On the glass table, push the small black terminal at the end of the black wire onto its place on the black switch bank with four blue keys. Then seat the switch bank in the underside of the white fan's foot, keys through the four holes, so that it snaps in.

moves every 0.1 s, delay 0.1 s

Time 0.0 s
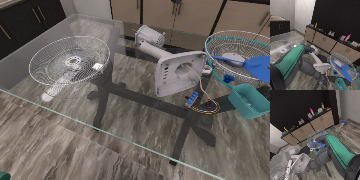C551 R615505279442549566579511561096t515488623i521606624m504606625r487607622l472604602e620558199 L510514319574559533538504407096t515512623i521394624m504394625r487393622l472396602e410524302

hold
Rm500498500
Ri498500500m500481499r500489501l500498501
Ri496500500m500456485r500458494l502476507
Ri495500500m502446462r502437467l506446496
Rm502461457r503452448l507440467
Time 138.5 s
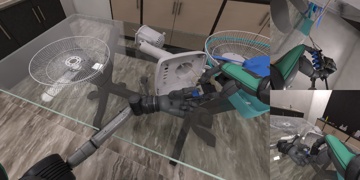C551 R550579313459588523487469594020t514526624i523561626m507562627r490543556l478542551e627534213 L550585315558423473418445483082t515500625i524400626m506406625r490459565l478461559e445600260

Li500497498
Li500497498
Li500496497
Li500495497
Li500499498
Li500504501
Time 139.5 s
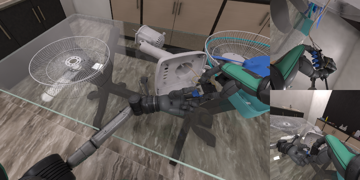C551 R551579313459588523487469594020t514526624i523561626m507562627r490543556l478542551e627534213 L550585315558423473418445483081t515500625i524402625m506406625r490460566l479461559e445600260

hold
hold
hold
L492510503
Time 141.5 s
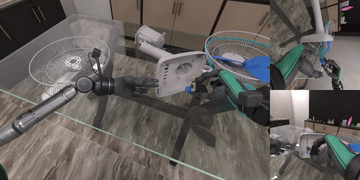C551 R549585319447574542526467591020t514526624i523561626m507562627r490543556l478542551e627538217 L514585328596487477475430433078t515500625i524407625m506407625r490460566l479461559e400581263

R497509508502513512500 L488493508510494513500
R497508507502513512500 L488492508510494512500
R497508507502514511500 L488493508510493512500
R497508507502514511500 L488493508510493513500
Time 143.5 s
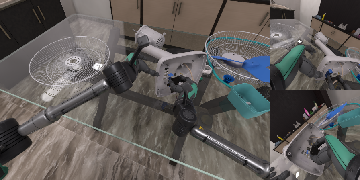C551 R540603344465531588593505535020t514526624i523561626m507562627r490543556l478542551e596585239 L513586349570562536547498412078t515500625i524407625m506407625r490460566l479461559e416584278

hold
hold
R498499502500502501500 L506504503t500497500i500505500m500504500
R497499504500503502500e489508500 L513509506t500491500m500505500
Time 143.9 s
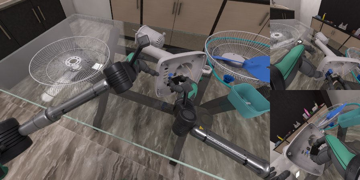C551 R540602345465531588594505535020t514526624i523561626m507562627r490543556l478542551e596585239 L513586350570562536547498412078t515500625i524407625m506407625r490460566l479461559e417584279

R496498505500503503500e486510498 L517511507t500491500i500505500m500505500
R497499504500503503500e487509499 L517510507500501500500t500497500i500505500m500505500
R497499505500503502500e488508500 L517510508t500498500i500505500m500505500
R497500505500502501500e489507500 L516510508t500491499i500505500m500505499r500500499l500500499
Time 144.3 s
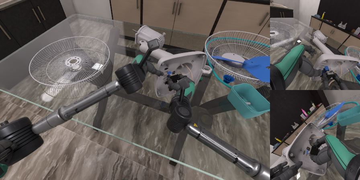C551 R538602347468530590595509531020t514526624i523561626m507562627r490543556l478542551e591588239 L521591353570562535547498412063t515492625i524414625m506414625r490460566l479461559e423586280

R498499505e491506499 L515509507t500500499i500501500m500502500r500500501l500500501
R499500504e492505498 L513508505500500499500t500494500i500504500m500504500r499500500l500501500
R499500502 L507505503t500503500i500499500m500499500r500500501l500500501
Lm500499500
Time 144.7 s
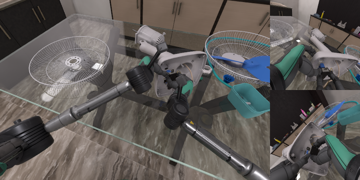C551 R538602349469530590595509529020t514526624i523561626m507562627r490543556l478542551e587591238 L527595356570562535546498411053t515487624i524419625m506418625r490460566l479461560e429587282

L500500500
hold
Lt500497500i500503500m500503500
Lt500495500i500505500m500505500
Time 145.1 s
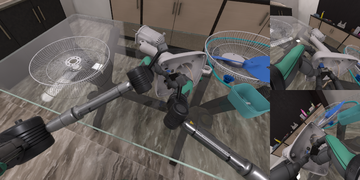C551 R538602349469530590595509529020t514526624i523561626m507562627r490543556l478542551e587591238 L527595356571561535546498411057t515488624i524417625m506417625r490460567l479461560e430587282

Li500505500m500505500
Lt500496500i500505500m500505500
Lt500496500i500505500m500505500
Li500505500m500505500
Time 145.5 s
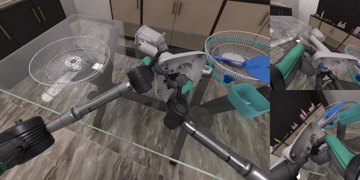C551 R537602349469530590595509529020t514526624i523561626m507562627r490543556l478542551e587591238 L527595356571561535546498411045t515483624i524423625m506423625r490460567l479461560e430587282

Lt500497500i500505500m500505500
Lt500497500i500505500m500505500
Lt500497500i500505500m500502500
Lt500496500i500499500m500499500
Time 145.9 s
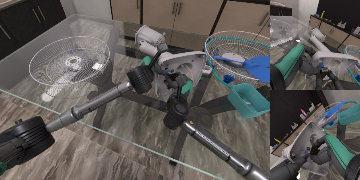C551 R537602349469530590595509529020t514526624i523561626m507562627r490543556l478542551e587591238 L527595356570561536547498412036t515479624i524429626m506428625r490460567l479461560e430587282

L500499499t500496500i500499500
Lt500496500
Lt500496500
Lt500496500
Lt500497500
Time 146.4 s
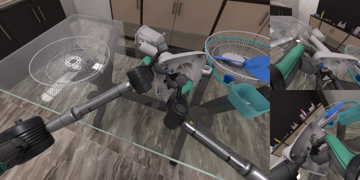C551 R537602349469530590595509529020t514526624i523561626m507562627r490543556l478542551e587591238 L527595356571561535546498411031t515473624i524428626m506427625r490460567l479461560e429587282

Lt500497500
Lt500497500
Lt500497500
Lt500497500
hold
Lt500497500
hold
Lt499497500
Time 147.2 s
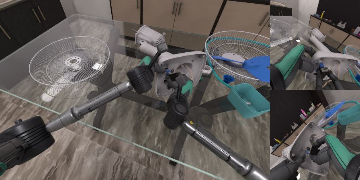C551 R537602349469530590595509529020t514526624i523561626m507562627r490543556l478542551e587591238 L527595356571561535546498411024t516466624i524428626m506427625r490460567l479461560e429587282

hold
Lt500497500
Lt500499500
Lt501488495i499509498m500508497r500500498l500500498
Lt503476489i498515496m499514495r500500497l501500497
Lt502480491r500500497
Lt501483492i498515496m500513496r500500497l501499497
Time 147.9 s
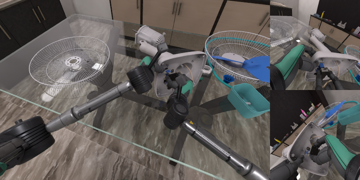C551 R537602349469530590595509529020t514526624i523561626m507562627r490543556l478542551e587591238 L527595356570562536547498412012t516457621i523430625m506429624r490460565l479461558e429587282

Lt501487495i499516496m500514496r500500497
Lm500515495r500500497l500500498
Lt501484493i498518495m499516494r500500497l500500498
Lt501479490i498520494m499518493l500500498
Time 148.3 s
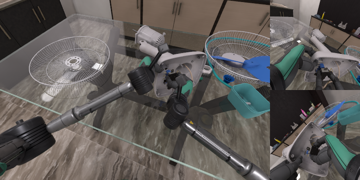C551 R537602349469530590595509529020t514526624i523561626m507562627r490543556l478542551e587591238 L527595356569562537548499412008t517454620i524431625m506430624r490460561l479460555e430587281

Lt502478488i498521493m499519492r500499497l500499498
R500499499500500501500 Lt502479489l500499498
R499500499 Lt501482491l500499498
R498500500500500501500e494505496 Lt501484492r499499499
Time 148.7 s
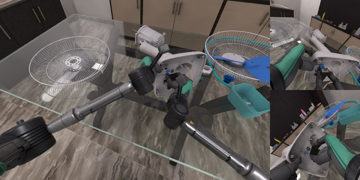C551 R537602349469530590595510529020t514526624i523561626m507562627r490543556l478542551e587591238 L527595356569562538549500413004t517450618i523431625m505431624r490459558l478459552e430587281

R498500501500500501500e491507495
R498500502e491505497
R498500503e492504499 Lt500484493r500499499l500499499
R498500504e491504499
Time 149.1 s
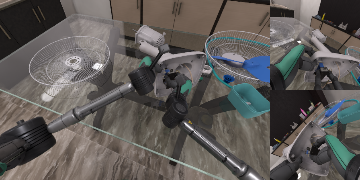C551 R537602350469529590595511529020t514526624i523561626m507562627r490543556l478542551e584593237 L527595356569562539549500413005t516450618i523431625m505431624r490458557l478459551e430587281

R498500504e490505499
R498500505e491504500
R499501505
R498500504
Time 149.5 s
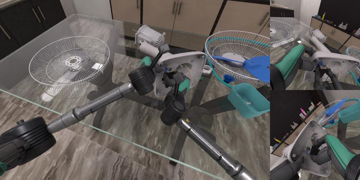C551 R536603352469529590595511529020t514526624i523561626m507562627r490543556l478542551e580595236 L527595356569562538549499413006t515452619i523431625m505431624r490458556l478458551e430587281

R498500504
R498500505 Lt500484493m500520492r500499500
R498499505
R499500505
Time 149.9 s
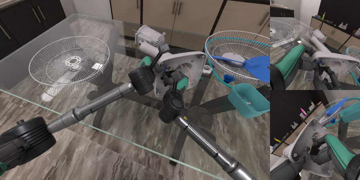C551 R535603354469529590595511529020t514526624i523561626m507562627r490543556l478542551e578595238 L527595356569562538549499413006t515452619i523431625m505431624r490457556l478458550e430587281

R499500504
R500500503
R500500500 L500499499500500500500
R501500499
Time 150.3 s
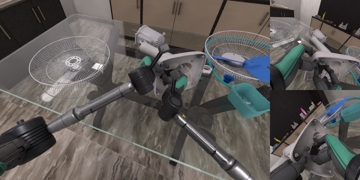C551 R534603356469529590595511529020t514526624i523561626m507562627r490543556l478542551e577595239 L526595356568562539550500413006t515452620i523432625m505431624r490457556l478458550e430587282

L501499499t500485493i498521492m500519491
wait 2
L501499499
R500499500 Lt500486494
R500500502
R499500504
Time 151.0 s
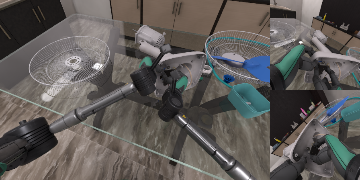C551 R534603355469529590595511529020t514526624i523561626m507562627r490543556l478542551e577595239 L526595356567562541552501414005t515452619i524433624m506432624r490457556l478458550e432588281

R499500505
R498501507
R498501508
R498501509500500500500
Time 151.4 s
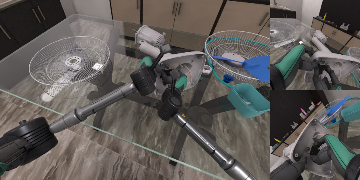C551 R534603356469529590595511529020t514526624i523561626m507561626r490543556l478542551e577595240 L526595357567562541552501414005t515452619i524432624m506431624r490457556l478458550e431588282

hold
hold
hold
R499501505 Lt501486494i497522492m499520491
R500501504
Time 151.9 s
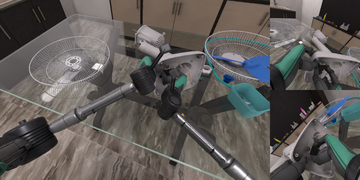C551 R534603357469529590595511529020t514525624i523560626m507561626r490543556l478542551e576595240 L526595357567562541552501414005t515451619i524432624m506431624r490457556l478458550e431588282

R500500502
R501500500
R502500499 L501499498
R502499497
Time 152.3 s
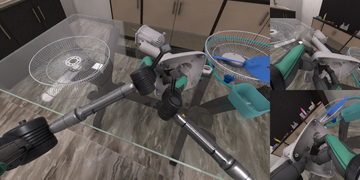C551 R534603356469529590595511529020t514526624i523560626m507561626r490543556l478542551e577595239 L526595357567562540551501414005t515452619i524432624m506432624r490457556l478458550e431588281

hold
hold
R501500498t505543481i496476490 L500499498
R501500499t504534488i498483494m498484492r500499502l500499501
Rt501512497i497500498m499500497r500498506l501498505
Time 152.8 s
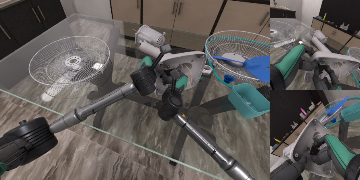C551 R535603356469530590595511529020t515525624i526560626m507561626r490543556l478542551e577595239 L527595356567562541551501414005t515452619i524432624m506432624r490457556l478458550e432588281

Rt499496500i497512500m500512499r500499506
Rt500494500i500514499m500513499r500499507l501499506 L500499498
Rt500492500i499513499m500512499r500499505
Ri498505500m499506500l500499502
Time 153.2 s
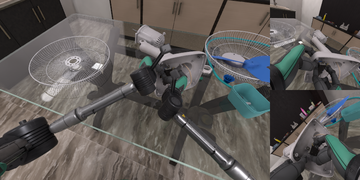C551 R535603356469529590595511529034t515522624i525570626m507571625r490541563l479540557e577595239 L526595357567562541551501414005t515452620i524432624m506432624r490457556l478458550e432588281

Rt500499500m500501500l500500501
Ri500499500m500498500l500500501
Rm500498500
Rt500501500i500499500 L501499498
R499498499
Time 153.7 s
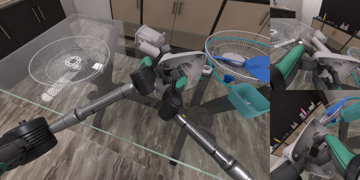C551 R535603356469529590595511529041t515519624i524575625m506575625r490540566l479539560e577595239 L526595357567562541551501414005t515452620i524432624m506432624r490457556l478458550e431588281

hold
R500499499
Lt501485493i497522491m499520490
hold
L500499499500500500500
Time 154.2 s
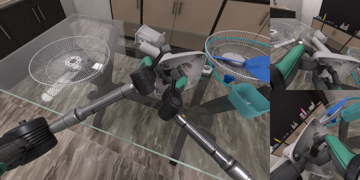C551 R535603356469529590595511529040t515519624i523574625m506574625r490540566l479539560e577595239 L526595357567562541551501414005t515452619i524433624m506432624r490457556l478458550e431588281

hold
hold
hold
R502497492 Lt501492497i498513496m500512495
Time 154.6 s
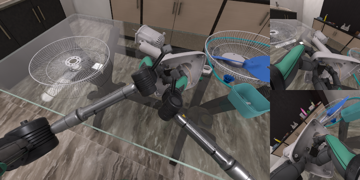C551 R534603356469529590595511529040t515519624i523574625m506574625r490540566l479539560e577595239 L526595357566562542553502415003t515450619i524433624m506432623r490457556l478458550e432588281

R506495483 Lt500499499i500502499m500502499
R509493476 Lt500501500i500499500m500499500
R511492471 Lt500501500i500499500m500499500
R516491470e523496477 Lt500502500i500499500m500499500
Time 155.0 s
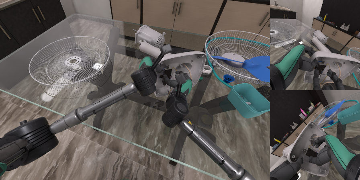C551 R537601348469529590595511529040t515519624i523574625m506574625r490540566l479539560e580596234 L526595357567562541552501415008t515452619i524430624m506429624r490457556l478458550e432588281

R520490471 Lt500502500i500499500m500499500
R521490473 Lt499516503i500493500m500493500r500501502l500502502
R521491475 Lt499530505i500485501m500485501r500503504l500501503
R517492480 Lt500531505i500483501m500484501r500502506l501502506
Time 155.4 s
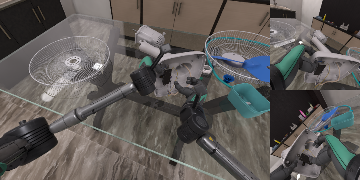C551 R546597335469530590595511529040t515519624i523574625m506574625r490540566l479539560e590593223 L526595357567562541551501414023t515462621i524425625m506424624r490458557l478459552e431588281

R513494485e516491488 Lt500521502i500491500m500491500r500501505l500500504
R507497492 Lt500510500i500499500m500499500r500500504l500500502
Lt500505500i500503500m500503500l500500502
Lr500500502
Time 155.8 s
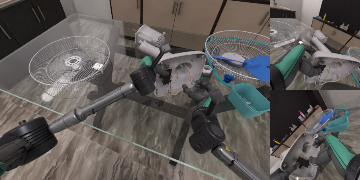C551 R550595330469529590595511529040t515519624i523574625m506574625r490540566l479539560e597590217 L526595357567562541551501414061t515489624i524413625m506413625r490460564l478460556e431588281

Lr500500502
Ll501500501
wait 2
R501500501 Ll500501501
hold
R500500500
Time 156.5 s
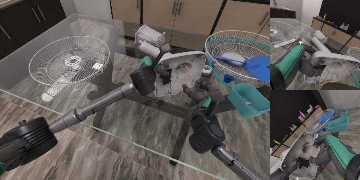C551 R550595330469529590595511529040t515519624i523574625m506574625r490540566l479539560e597590217 L526595357567562541551501414061t515491625i524415625m506415625r490460566l479460559e431588281

hold
hold
L495494496499502499500
L489488491499503499500
L482483487
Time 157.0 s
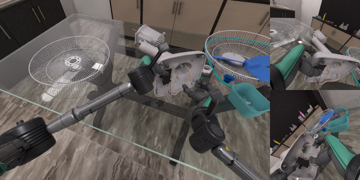C551 R550595330469529590595511529040t515519624i523574625m506574625r490540566l479539560e596590217 L525593355568562539550500413061t515491625i524415625m506415625r490460566l478461559e430587281

L477479485
L476477485e476492496
L477478485
L480482488
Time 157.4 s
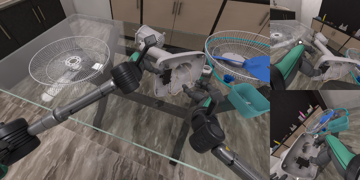C551 R551595330469529590595511529040t515519624i523574625m506574625r490540566l479539560e597590217 L515584349569562539549500413061t515491625i524415625m506415625r490460566l478461559e421585279

L485486491
L493492495
hold
hold
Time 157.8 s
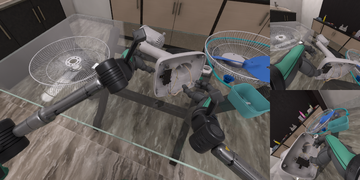C551 R551595330469529590595511529040t515519624i523574625m506574625r490540566l479539560e597590217 L510580346569562538549500413061t515491625i524415625m506415625r490460566l478461559e415583278

hold
hold
hold
hold
